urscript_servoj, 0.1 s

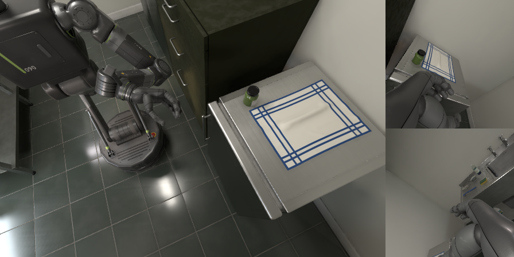R joints 73 48 -24 128 -112 64 -58, 413 -93 1370, 19 98 -5, 98 -19 -6, 96, tips 15 -12 123, 21 106 124, 4 106 125, -13 107 122, -28 104 102. L joints 26 32 -20 131 -28 -108 135, 477 357 1093, 95 15 -29, 19 -97 12, 37, tips 16 -22 124, 21 -74 125, 4 -75 125, -12 -77 122, -27 -79 109. Torso joints 319. Camera 765 356 1587, -41 10 -91, 39 92 -8
servoj([1.2678, 0.8305, -0.4189, 2.2414, -1.9600, 1.1236, -1.0074]) # right
rq_move(0) # right
set_thumb([0.015, -0.012, 0.123]) # right
set_index([0.021, 0.106, 0.124]) # right
set_middle([0.004, 0.106, 0.125]) # right
set_ring([-0.013, 0.107, 0.122]) # right
set_little([-0.028, 0.104, 0.102]) # right
servoj([0.4542, 0.5617, -0.3488, 2.2945, -0.4889, -1.8881, 2.3555]) # left
rq_move(156) # left
set_thumb([0.016, -0.022, 0.124]) # left
set_index([0.021, -0.074, 0.125]) # left
set_middle([0.004, -0.075, 0.125]) # left
set_ring([-0.012, -0.077, 0.122]) # left
set_little([-0.027, -0.079, 0.109]) # left
set_torso([0.319])

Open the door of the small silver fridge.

servoj([1.2705, 0.8298, -0.4190, 2.2406, -1.9595, 1.1251, -1.0067]) # right
servoj([0.2948, 0.4363, -0.2676, 2.2427, -0.6661, -1.8306, 2.3330]) # left
rq_move(141) # left
set_thumb([0.015, -0.018, 0.124]) # left
set_index([0.021, -0.076, 0.125]) # left
set_middle([0.004, -0.076, 0.125]) # left
set_ring([-0.012, -0.076, 0.122]) # left
